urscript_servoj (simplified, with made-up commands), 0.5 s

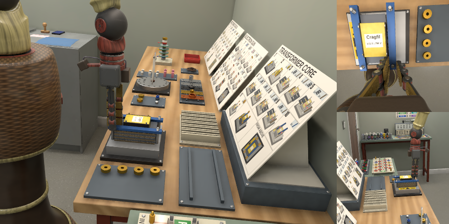R joints 52 21 23 116 3 17 -30, 314 -359 89, 3 -2 -100, -43 -91 0, 17. Torso joints 303. Base. Camera 113 -1156 498, 39 83 -41, 92 -39 9
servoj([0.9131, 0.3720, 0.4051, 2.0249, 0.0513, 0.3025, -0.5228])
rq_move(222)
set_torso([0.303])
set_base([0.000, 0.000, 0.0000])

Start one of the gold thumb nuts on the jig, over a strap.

servoj([0.9128, 0.3742, 0.4069, 2.0241, 0.0514, 0.2986, -0.5229])
rq_move(193)
set_base([0.000, 0.000, 0.0001])
